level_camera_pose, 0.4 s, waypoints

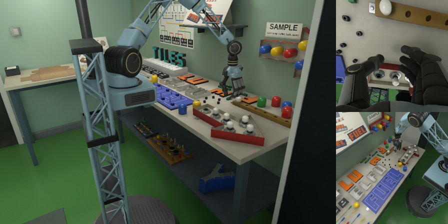R 361 508 1347, -1 100 -1, 61 0 -79, 42, tips 0 -34 176, 30 31 178, 0 32 178, -30 31 178. Camera 630, -2 42 91, 100 4 0
R590627587499600499561500421042t500500500i500500500m500500500r500500500

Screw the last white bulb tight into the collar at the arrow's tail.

R601627599500600499598500482042t500499500
